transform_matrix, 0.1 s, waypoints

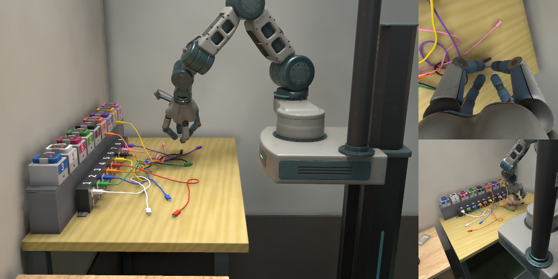R 433 -217 82, 10 -49 -87, -94 -32 8, 24, tips 0 -22 158, 22 0 157, 0 21 157, -22 0 158. Base. Camera 267 1257 479, 5 -96 -27, -100 -5 0
matrix: 0.314 -0.945 0.095 0.433 -0.812 -0.319 -0.488 -0.217 0.492 0.076 -0.867 0.082; gripper: 0.024; thumb: 0.000 -0.022 0.158; index: 0.022 0.000 0.157; middle: 0.000 0.021 0.157; ring: -0.022 0.000 0.158
base: 0.000 0.000 0.000

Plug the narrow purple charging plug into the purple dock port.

matrix: 0.244 -0.968 0.054 0.430 -0.836 -0.238 -0.495 -0.225 0.492 0.076 -0.867 0.089; index: 0.022 0.000 0.158; middle: 0.000 0.022 0.157
base: 0.000 0.000 -0.001
